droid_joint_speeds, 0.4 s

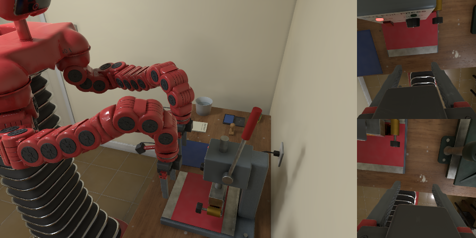R joints 48 36 -29 5 20 -39 19, 658 -168 366, 1 4 -100, 0 -100 -4, 65. L joints 35 35 -31 6 15 -39 34, 641 34 351, 2 0 -100, 0 -100 0, 60. Torso joints 767. Camera 849 -689 1008, -24 79 -57, 96 29 0

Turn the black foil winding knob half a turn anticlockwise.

[0.17, -0.19, 0.03, 0.07, 0.12, 0.09, -0.15, 0.19, 0.02, 0.02, 0.00, 0.03, -0.04, 0.05, -0.02, 0.25, -0.008]
